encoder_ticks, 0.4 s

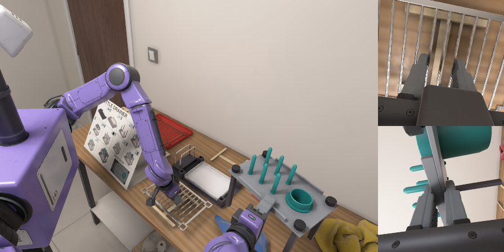R joints 107 50 58 87 85 -22 117, 718 -171 1172, 77 64 0, 0 0 -100, 16. L joints 126 -1 35 106 90 53 -69, 482 79 925, 26 21 -94, 61 -79 0, 39. Torso joints 810. Base. Camera 426 -555 1691, 13 82 -55, 99 -13 4
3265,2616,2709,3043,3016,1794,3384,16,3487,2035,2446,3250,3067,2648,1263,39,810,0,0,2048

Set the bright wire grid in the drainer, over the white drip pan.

3255,2622,2720,3047,3029,1783,3368,0,3512,2047,2459,3263,3079,2666,1244,31,811,0,0,2048
